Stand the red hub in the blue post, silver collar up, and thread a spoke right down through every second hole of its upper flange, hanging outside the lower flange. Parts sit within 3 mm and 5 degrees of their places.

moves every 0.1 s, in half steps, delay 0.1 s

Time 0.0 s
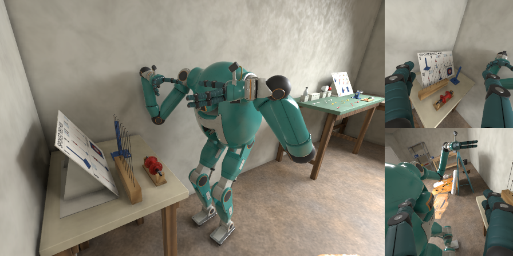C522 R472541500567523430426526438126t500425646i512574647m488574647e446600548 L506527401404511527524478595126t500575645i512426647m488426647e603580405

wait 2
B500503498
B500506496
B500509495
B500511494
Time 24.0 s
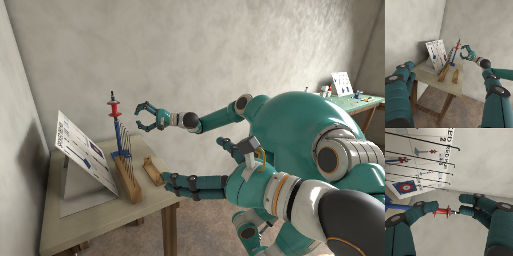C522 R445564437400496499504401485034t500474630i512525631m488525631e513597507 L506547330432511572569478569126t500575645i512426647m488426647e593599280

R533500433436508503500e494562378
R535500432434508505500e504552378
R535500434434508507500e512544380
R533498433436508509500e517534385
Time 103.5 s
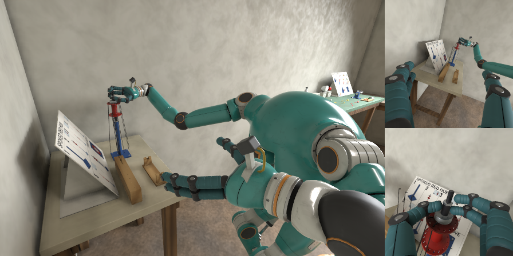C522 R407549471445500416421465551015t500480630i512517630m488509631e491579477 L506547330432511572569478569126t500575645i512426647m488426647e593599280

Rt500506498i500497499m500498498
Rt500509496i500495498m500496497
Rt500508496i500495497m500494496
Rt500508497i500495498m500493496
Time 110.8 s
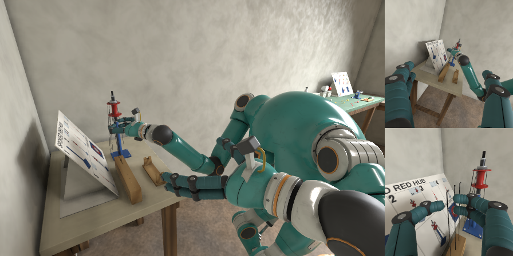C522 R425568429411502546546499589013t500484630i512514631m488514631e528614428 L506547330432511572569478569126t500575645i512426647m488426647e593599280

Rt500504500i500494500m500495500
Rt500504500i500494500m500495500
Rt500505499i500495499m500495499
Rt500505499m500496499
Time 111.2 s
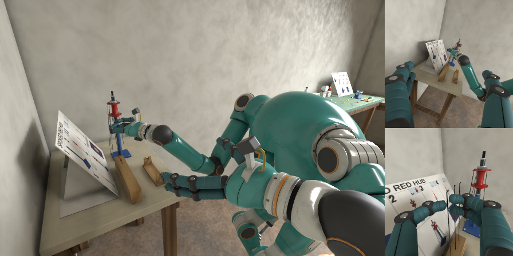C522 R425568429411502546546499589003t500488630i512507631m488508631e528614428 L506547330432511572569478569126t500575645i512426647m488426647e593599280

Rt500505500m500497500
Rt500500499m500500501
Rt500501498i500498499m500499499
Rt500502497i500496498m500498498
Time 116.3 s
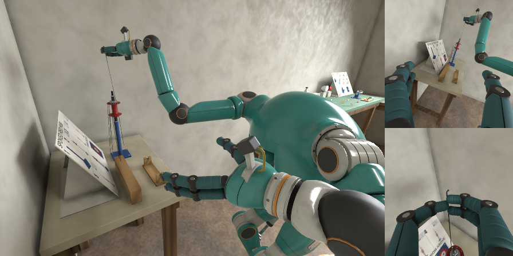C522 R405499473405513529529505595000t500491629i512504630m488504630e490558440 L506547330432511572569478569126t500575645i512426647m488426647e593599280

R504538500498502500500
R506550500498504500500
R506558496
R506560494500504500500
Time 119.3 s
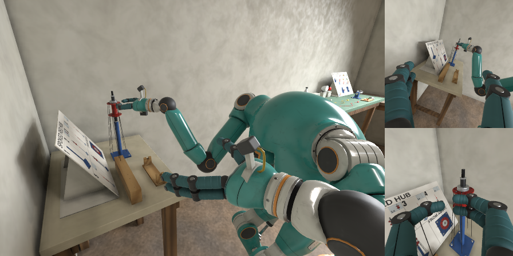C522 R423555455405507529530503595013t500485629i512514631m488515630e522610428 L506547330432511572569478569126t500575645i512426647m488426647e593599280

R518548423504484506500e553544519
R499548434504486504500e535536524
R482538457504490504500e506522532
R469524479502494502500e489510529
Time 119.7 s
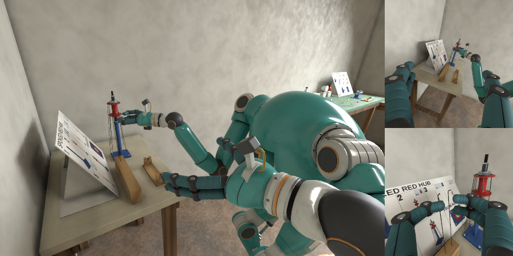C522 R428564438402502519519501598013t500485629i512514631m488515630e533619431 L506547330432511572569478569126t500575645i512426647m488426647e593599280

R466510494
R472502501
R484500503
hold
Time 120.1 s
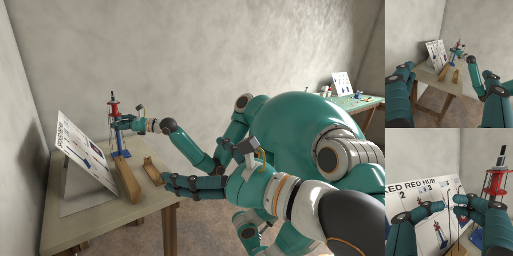C522 R422568435401501516516500599013t500485629i512514631m488515630e530620435 L506547330432511572569478569126t500575645i512426647m488426647e593599280

hold
hold
Rt500506500i500495500m500495500
hold
Rt500505500i500495500
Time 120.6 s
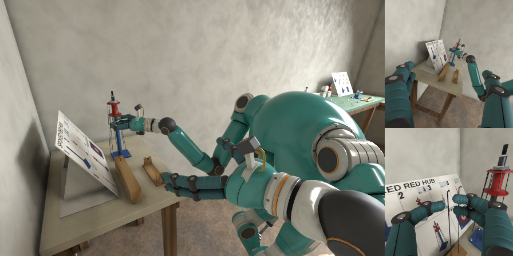C522 R421567435401501516516500599011t500486629i512513631m488514630e530619435 L506547330432511572569478569126t500575645i512426647m488426647e593599280

Rt500504500i500495500m500495500
Rt500503500i500495500m500495500
Rt500503500i500495500m500495500
Rt500499499i500500499m500500499
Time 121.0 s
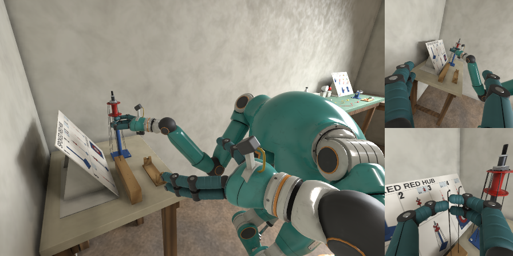C522 R421567435401501516516500599000t500492629i512507631m488508630e530619435 L506547330432511572569478569126t500575645i512426647m488426647e593599280

Rt500501498i500499498m500500499
hold
Rt500503498i500497499m500498499
Rt500503499
R502498498
R506496498
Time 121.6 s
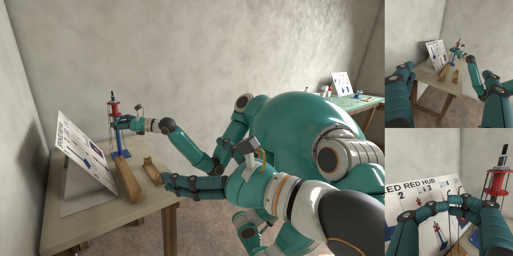C522 R421567435401501516516500599000t500492628i512506630m488506629e530619435 L506547330432511572569478569126t500575645i512426647m488426647e593599280

R506494498
hold
hold
hold
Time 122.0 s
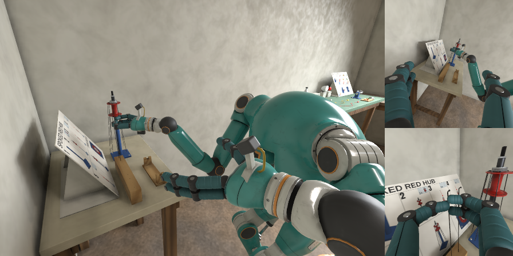C522 R422567435401501516516500599000t500493629i512505630m488506630e530619435 L506547330432511572569478569126t500575645i512426647m488426647e593599280

R500488500500500502500i500498499
R500474500
R500452500t500501500m500499500
R502434502i500499500
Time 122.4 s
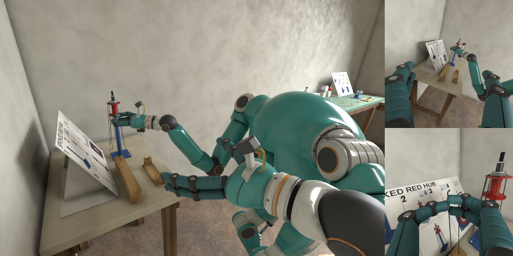C522 R422563435401500516516500599000t500493629i512505630m488506630e529618434 L506547330432511572569478569126t500575645i512426647m488426647e593599280

R506420508500498500500e450462498
R507412514500494498500
R509406528500490496500
R508404540498484496500
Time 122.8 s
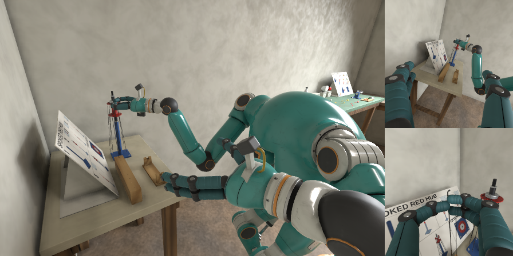C522 R423545437401501513513500599000t500493629i512505630m488506630e519610433 L506547330432511572569478569126t500575645i512426647m488426647e593599280

R498404546498480496500
R486406547498478494500e420414538
R480406549498478492500e424404544
R478406549498478492500
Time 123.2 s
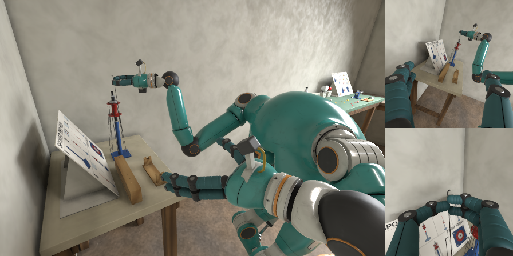C522 R421525446400505498498501600000t500493629i512505630m488506630e503595438 L506547330432511572569478569126t500575645i512426647m488426647e593599280

R478406547498476494500
R478406549498476494500
R478414549500478494500
R478424547500480496500
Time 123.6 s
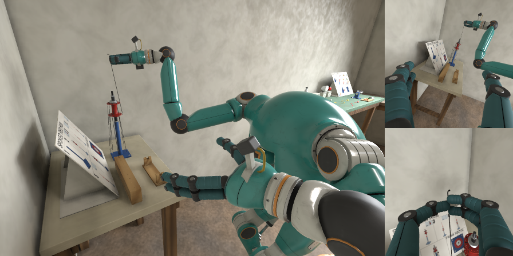C522 R416505456402510481482502598000t500493629i512505630m488506630e490571447 L506547330432511572569478569126t500575645i512426647m488426647e593599280

R474446543498484496500
R470468541498488498500
R468486541500492498500
R468496541500494498500
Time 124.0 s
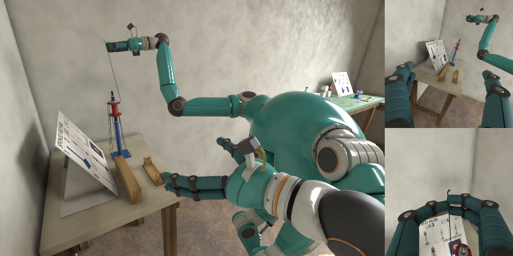C522 R410495465405513470471503596000t500493629i512505630m488506630e486554456 L506547330432511572569478569126t500575645i512426647m488426647e593599280

R472500533500496500500
R479502523500498500500
R489500512
hold
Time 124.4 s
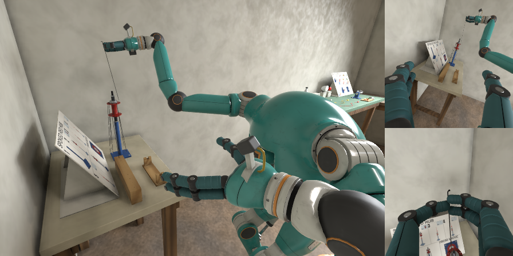C522 R405495472406514468468503595000t500493629i512505630m488506630e486550462 L506547330432511572569478569126t500575645i512426647m488426647e593599280

hold
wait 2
R500504498
R500508498
R500510498
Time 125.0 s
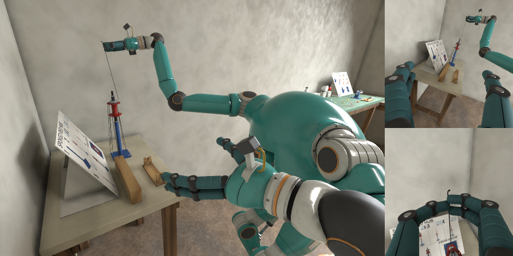C522 R405495472406514468468503595000t500493629i512505630m488506630e486550462 L506547330432511572569478569126t500575645i512426647m488426647e593599280

R500510498
R500510498
R502510500
R502510500
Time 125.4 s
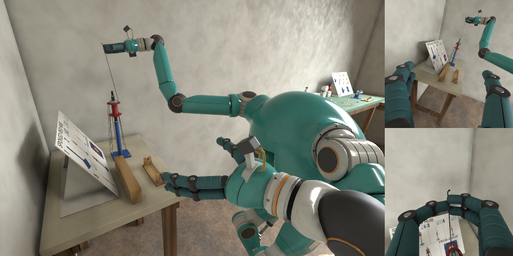C522 R405497471406514468468503595000t500493629i512505630m488506630e486552462 L506547330432511572569478569126t500575645i512426647m488426647e593599280

R502508500
R500508500
R500508500
R500506500
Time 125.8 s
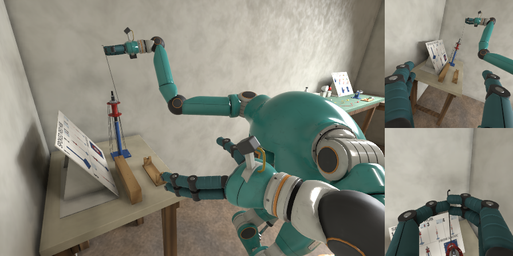C522 R405499471406514468468503595000t500493629i512505630m488506630e486554462 L506547330432511572569478569126t500575645i512426647m488426647e593599280

hold
hold
hold
R502510500
R504522502
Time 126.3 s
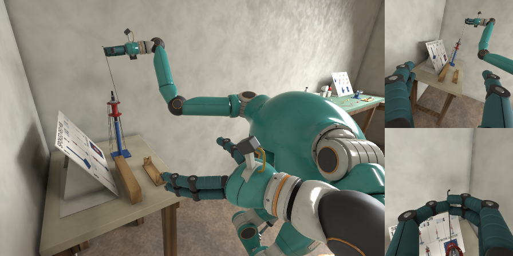C522 R405499471406514468468503595000t500493629i512505630m488506630e486554462 L506547330432511572569478569126t500575645i512426647m488426647e593599280

R504538502498500500500
R506550502
R508556502
R508560500
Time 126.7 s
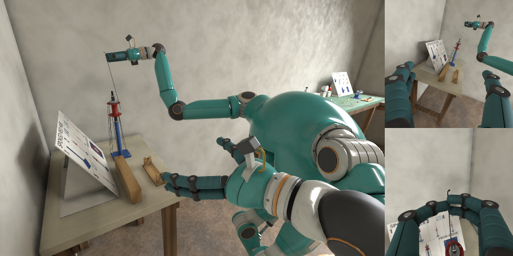C522 R406507472406514468468504595000t500493629i512505630m488506630e487562461 L506547330432511572569478569126t500575645i512426647m488426647e593599280

R508566500
R510572500500498502500
R512580501
R512586501500500502500
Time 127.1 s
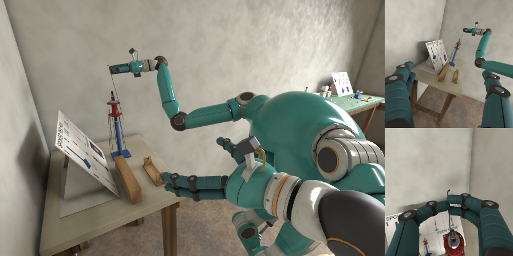C522 R408521472406513467468504595000t500493629i512505630m488506630e489575459 L506547330432511572569478569126t500575645i512426647m488426647e593599280

R512582501
R510576500500500502500
R508570500
R508562500500500502500
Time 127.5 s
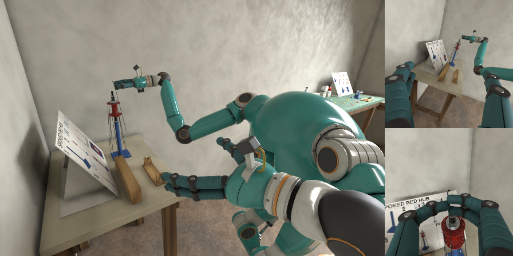C522 R411538472406511468468503595000t500493629i512505630m488506630e496591457 L506547330432511572569478569126t500575645i512426647m488426647e593599280

R506546500
R504532498
R502514500
hold
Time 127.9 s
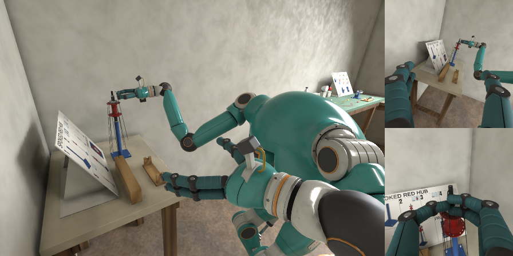C522 R413549472406510468468503595000t500493629i512505630m488506630e501599456 L506547330432511572569478569126t500575645i512426647m488426647e593599280

hold
R498498500t500501500
Rt500500501i500499500m500500501
R500496498t500498500i500502500m500502500
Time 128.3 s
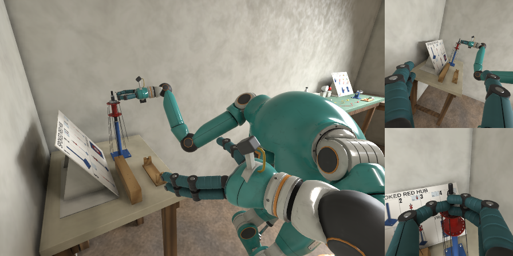C522 R412549472406511468468503595000t500493629i512505631m488506630e501599456 L506547330432511572569478569126t500575645i512426647m488426647e593599280

R502496500t500497500i500503500m500503500
R510498500t500495500i500505500m500505500
R518504499500504502500t500493500i500508500m500507500
R521518479500512502500m500506500
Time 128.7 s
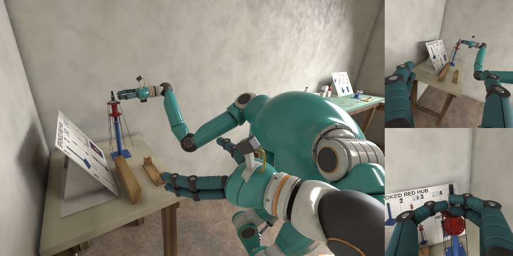C522 R414549472406510468468503595003t500489629i512509631m488509630e501599456 L506547330432511572569478569126t500575645i512426647m488426647e593599280

R522528457502520504500e541536434
R519538435502528504500i500502500
R518544419502536506500t500499500
R518546413504538506500
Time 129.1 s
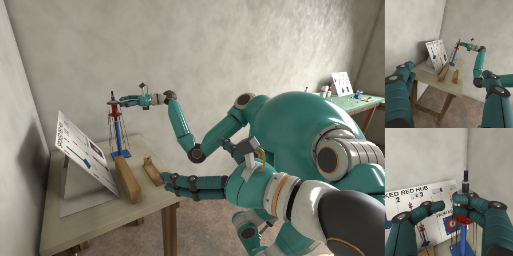C522 R418555462402508484485502599012t500485629i512514631m488514630e509606443 L506547330432511572569478569126t500575645i512426647m488426647e593599280

R520548415504538506500e603528407
R516542423502536506500e591522434
R509536434502530506500e570512453
R494524456502522504500e533504478
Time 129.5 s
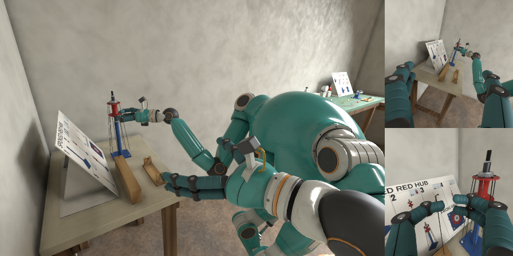C522 R422564446401503511511501599013t500484629i512514631m488514630e530613423 L506547330432511572569478569126t500575645i512426647m488426647e593599280

R477516477502514502500e500502502
R470508495e483502515
R476502503e479502519
R488500503
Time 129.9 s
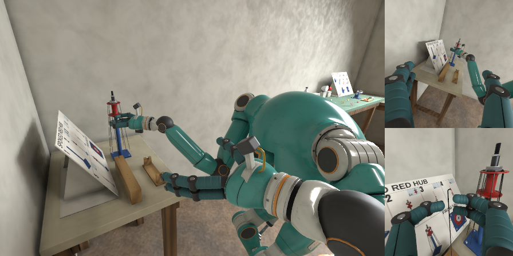C522 R418567441402501520520500598013t500484629i512514631m488514630e533613421 L506547330432511572569478569126t500575645i512426647m488426647e593599280

R496500502
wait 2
Rt500504500i500496500m500496500
Rt500505500i500495500m500495500
Rt500505500i500495500m500495500
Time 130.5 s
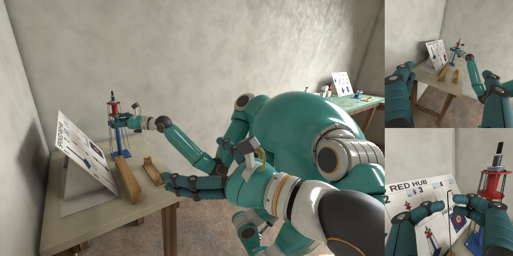C522 R417567442402502520520500598011t500485629i512514631m488514630e531613423 L506547330432511572569478569126t500575645i512426647m488426647e593599280

Rt500504500i500495500m500495500
Rt500503500i500495500m500495500
Rt500503500i500495500m500495500
Rt500504500
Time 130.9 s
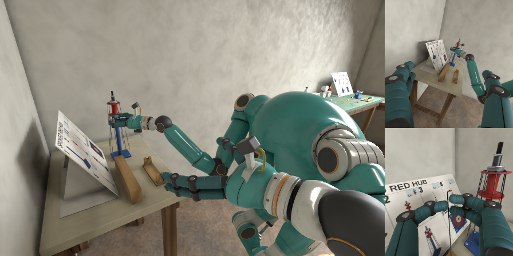C522 R417567442402502520520500598000t500491629i512507631m488507631e531613423 L506547330432511572569478569126t500575645i512426647m488426647e593599280

Rt500500499i500500499m500500499
Rt500501498i500499498m500499498
Rt500501498
Rt500502499i500497499m500498499
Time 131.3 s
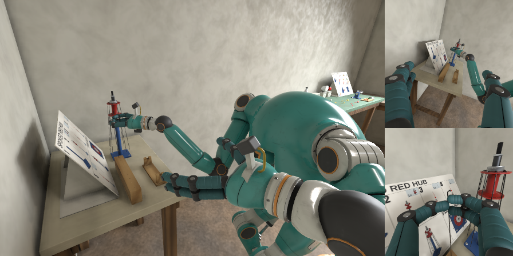C522 R417567442402502520520500598000t500492629i512505630m488505630e531613423 L506547330432511572569478569126t500575645i512426647m488426647e593599280

hold
R504492500500500502500i500498500m500498500e498502506
R508480498e493504512
R506458498500500502500t500501499i500499499e477496515
R502438500m500499499e466482508
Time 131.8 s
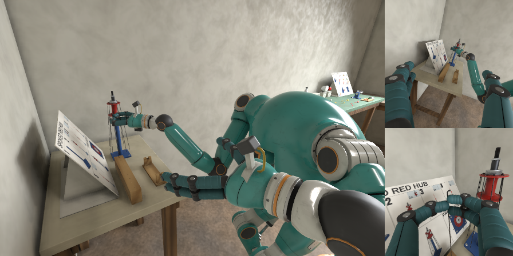C522 R418565442402501520520500598000t500492629i512505630m488505630e530614424 L506547330432511572569478569126t500575645i512426647m488426647e593599280

R502424504500498500500e458468502
R506416510500494498500t500501500e452462502
R511412521500488498500e441460515
R515408531500480496500
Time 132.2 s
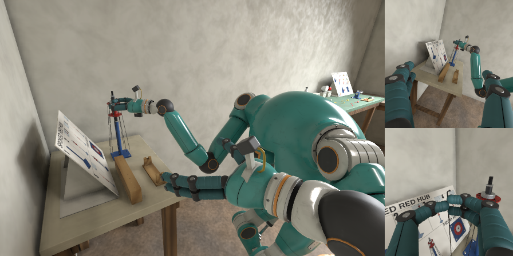C522 R419548443401501517517500599000t500492629i512505630m488505630e522608425 L506547330432511572569478569126t500575645i512426647m488426647e593599280

R506402534502474494500
R498398532502468494500i500499500m500499500
R493400530502464494500
R491400530502462494500
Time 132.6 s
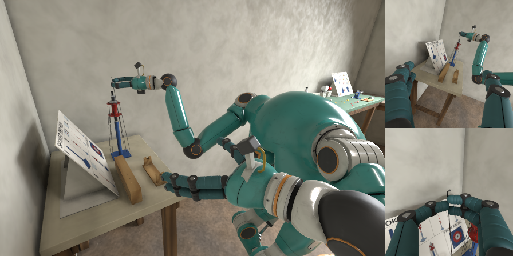C522 R419527449400505496496498600000t500492629i512505630m488505630e505594433 L506547330432511572569478569126t500575645i512426647m488426647e593599280

R489400529502464492500
R489400529502464492500
R488400531502464494500
R486408539502464494500
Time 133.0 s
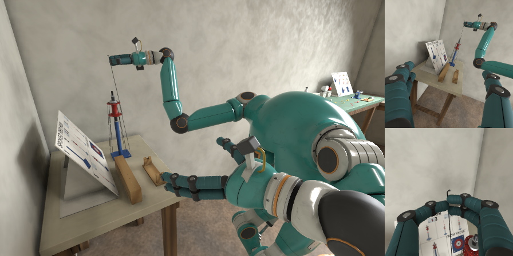C522 R417505455405510470469497595000t500492629i512505630m488505630e490569444 L506547330432511572569478569126t500575645i512426647m488426647e593599280

R481436557502470496500
R475466569502478496500
R465490558500486498500
R462500540500492500500
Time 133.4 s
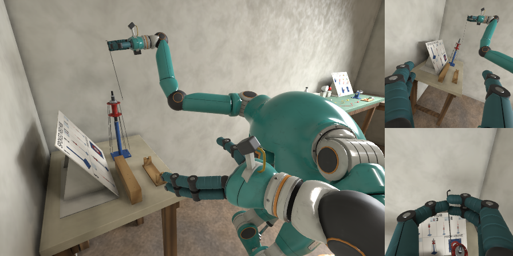C522 R412493466414515451451497587000t500492629i512505630m488505630e486548459 L506547330432511572569478569126t500575645i512426647m488426647e593599280

R465506520
R474504509
R486504501
hold
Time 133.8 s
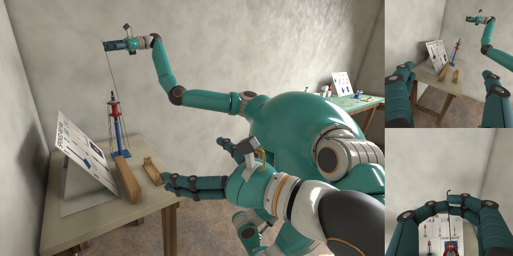C522 R405494470415515449448497586000t500492629i512505630m488505630e486544465 L506547330432511572569478569126t500575645i512426647m488426647e593599280

hold
hold
R500502500
R500506500
R500508500
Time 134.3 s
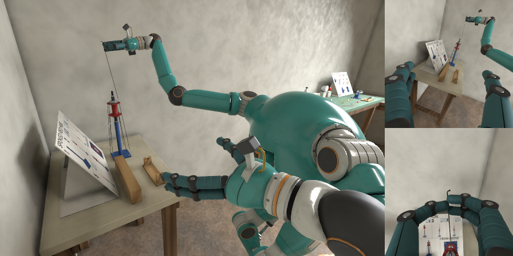C522 R405495470415514450449497586000t500492629i512505630m488505630e486544465 L506547330432511572569478569126t500575645i512426647m488426647e593599280

R500510500
R502510500
R502508500
R500508502
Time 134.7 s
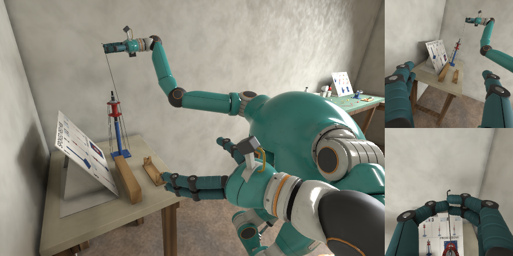C522 R406497471415514450449497586000t500492629i512505630m488505630e486546465 L506547330432511572569478569126t500575645i512426647m488426647e593599280

R500510502
R500510500
R502508500
R502506502
